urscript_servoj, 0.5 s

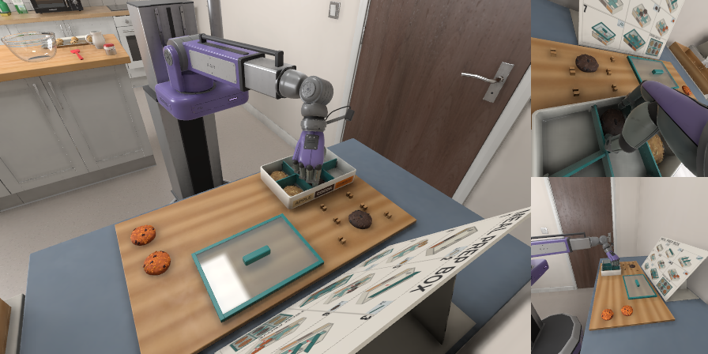R joints -7 92 113 -25 -72 65, 721 20 40, 1 14 -99, 60 -79 -10, 32, tips 15 11 122, 15 82 123, 7 34 80, -9 31 76, -18 32 67. Torso joints 612. Base. Camera 1093 -429 511, -62 47 -63, 60 80 0
servoj([-0.1199, 1.5998, 0.113, -0.4413, -1.2640, 1.1412])
rq_move(167)
set_thumb([0.015, 0.011, 0.122])
set_index([0.015, 0.082, 0.123])
set_middle([0.007, 0.034, 0.080])
set_ring([-0.009, 0.031, 0.076])
set_little([-0.018, 0.032, 0.067])
set_torso([0.612])
set_base([0.000, 0.000, 0.0000])

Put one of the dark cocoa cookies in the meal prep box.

servoj([-0.1086, 1.6794, 0.151, -0.4114, -1.2762, 0.9588])
rq_move(139)
set_thumb([0.015, 0.006, 0.122])
set_index([0.015, 0.088, 0.122])
set_middle([0.007, 0.036, 0.085])
set_ring([-0.008, 0.032, 0.078])
set_little([-0.018, 0.032, 0.070])
set_base([0.000, 0.000, -0.0001])
